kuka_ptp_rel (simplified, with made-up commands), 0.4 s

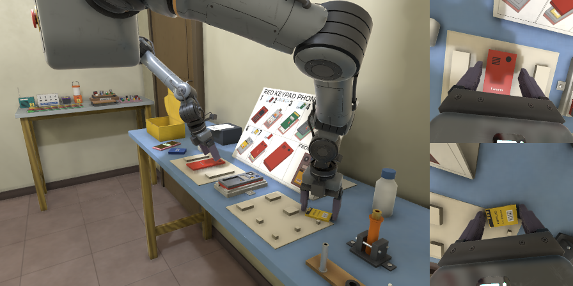R joints 66 40 -106 76 -45 -10 -83, 519 -272 948, 15 10 -98, 44 -90 -2, 75. L joints 65 49 -112 104 -30 -42 -54, 454 239 976, 42 -1 -91, -1 -100 1, 79. Torso joints 671. Base. Camera -99 -756 1382, 47 83 -30, 86 -50 -2

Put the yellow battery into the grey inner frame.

R: PTP_REL {A1 0.26, A2 0.27, A3 0.10, A4 0.50, A5 -0.32, A6 -0.10, A7 0.17}
R: GRIP(58.2)
